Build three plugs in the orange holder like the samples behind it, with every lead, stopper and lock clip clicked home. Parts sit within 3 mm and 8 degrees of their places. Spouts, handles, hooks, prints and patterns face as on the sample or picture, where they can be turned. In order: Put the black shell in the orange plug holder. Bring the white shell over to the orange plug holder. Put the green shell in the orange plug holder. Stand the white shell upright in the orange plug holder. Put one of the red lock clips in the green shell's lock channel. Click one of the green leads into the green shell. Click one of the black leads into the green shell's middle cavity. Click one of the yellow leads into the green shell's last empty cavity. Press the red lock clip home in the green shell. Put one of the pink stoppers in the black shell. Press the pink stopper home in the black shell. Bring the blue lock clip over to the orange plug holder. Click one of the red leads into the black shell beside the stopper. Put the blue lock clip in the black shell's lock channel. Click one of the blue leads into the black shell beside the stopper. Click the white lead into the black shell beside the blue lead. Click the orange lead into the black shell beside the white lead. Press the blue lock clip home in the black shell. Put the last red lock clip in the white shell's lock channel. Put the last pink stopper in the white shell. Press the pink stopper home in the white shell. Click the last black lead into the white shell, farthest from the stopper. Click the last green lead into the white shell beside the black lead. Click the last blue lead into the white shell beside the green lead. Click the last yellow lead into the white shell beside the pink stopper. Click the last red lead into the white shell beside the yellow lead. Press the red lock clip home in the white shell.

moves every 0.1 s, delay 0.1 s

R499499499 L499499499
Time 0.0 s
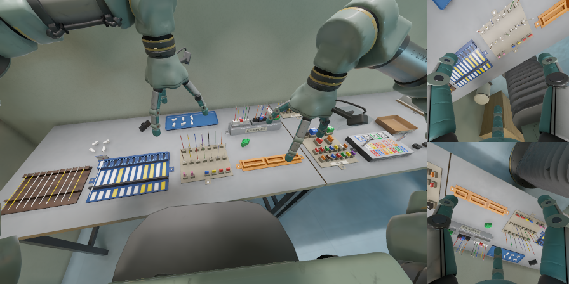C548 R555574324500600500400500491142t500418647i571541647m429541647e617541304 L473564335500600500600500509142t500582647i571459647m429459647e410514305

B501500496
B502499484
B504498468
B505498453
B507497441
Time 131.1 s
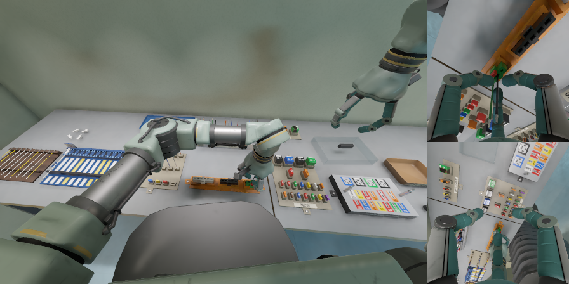C548 R596570333500600500472500404058t500463646i532519647m468518647e633527275 L536626317502600500410502545017t500516632i514492632m485492633e465571317

L495440499t500497499i496502498m504503497
L489438500t500500501i500500501m501500499
L477442503t500496498i495503497m505503497
L465450505t500500501i501499501m499500502
L452464508
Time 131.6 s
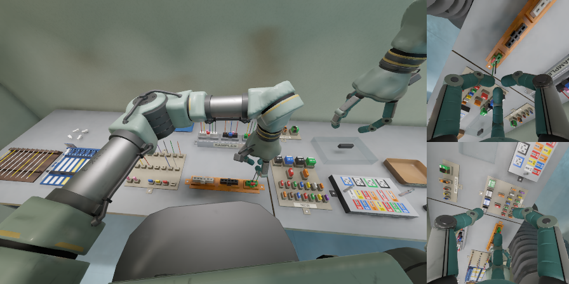C548 R596570333500600500472500404058t500463646i532519647m468518647e632527276 L533602318503600501411502545013t500515632i512493632m488493631e462553320

L444476510i502499502m498499502e450487504
L439488511499500501500e445498502
L437494510e443501499
L437499510e440500495
L437499510500500501500e440497491
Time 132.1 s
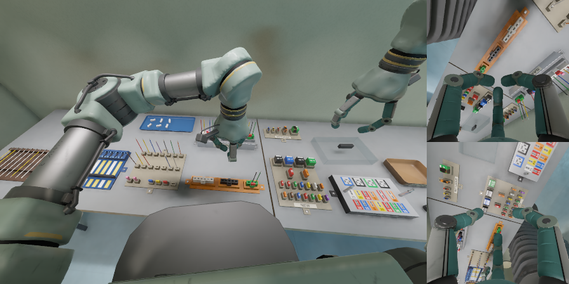C548 R596570333500600500472500404058t500463646i532519647m468518647e633527275 L509592322502600500411502545014t500515633i513493633m487493633e439547321

L436500511e443499488
L436499511
L436498511
L437499510500500501500
L437499511
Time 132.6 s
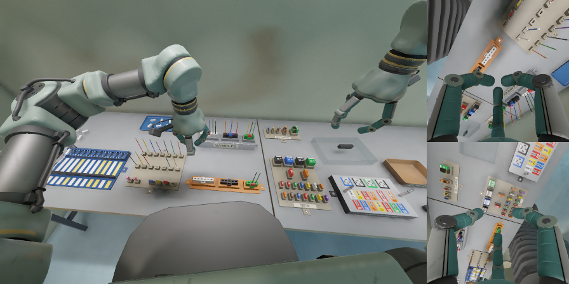C548 R596571333500600500472500404058t500463646i532519647m468518647e633528275 L480592328502600500411502545014t500515633i513493633m487493633e411547315

L437499511
L437499511
L437499511
L437503511500500501500
L438508510
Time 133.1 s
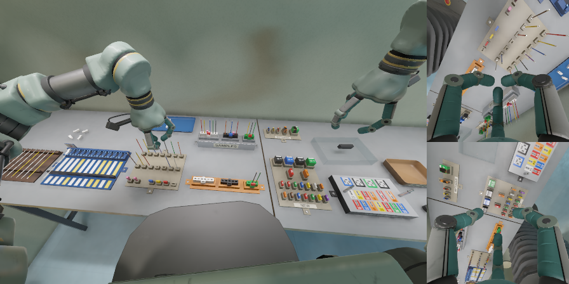C548 R597571333500600500472500404058t500463646i532519647m468518647e633528275 L451592333501600500411501545014t500515633i513493633m487493633e389545302

L443521509
L451532508
L463540506
L475540504
L486532502
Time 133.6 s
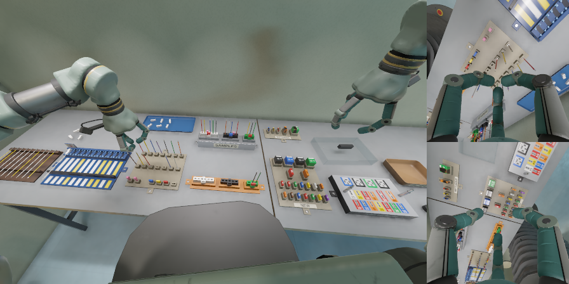C548 R597571333500600500472500404058t500463646i532519647m468518647e634528275 L427603338501600500411501545014t500515633i513493633m487493633e376550290

L493521500
L497510499
hold
hold
hold
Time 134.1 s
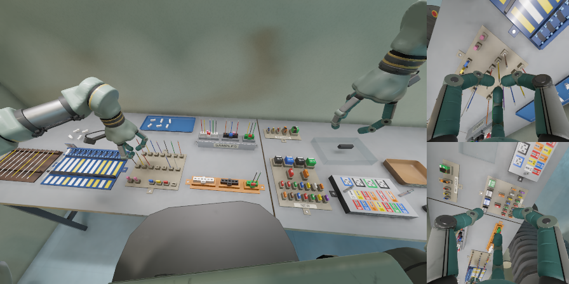C548 R597571333500600500472500404058t500463646i532519647m468518647e634528275 L423612338500600500411500545014t500515633i513493633m487493633e374556288

hold
hold
hold
L501498500
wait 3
L499505500
L499512502500499501500
